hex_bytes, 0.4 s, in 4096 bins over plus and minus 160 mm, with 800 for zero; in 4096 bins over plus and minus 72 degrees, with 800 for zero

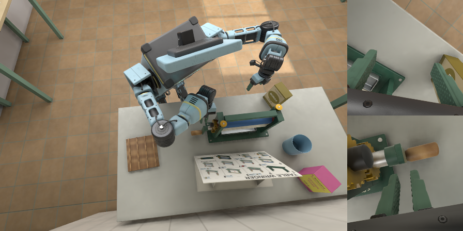R 158 955 350, 2 93 -38, -100 -2 -10, 17. L 466 887 548, 0 100 0, 88 0 47, 80. Base. Camera 1962, -2 93 38, 100 2 0

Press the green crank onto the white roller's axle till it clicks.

A19A1A6D68176DD7F0D8E800800800800800800466800800800
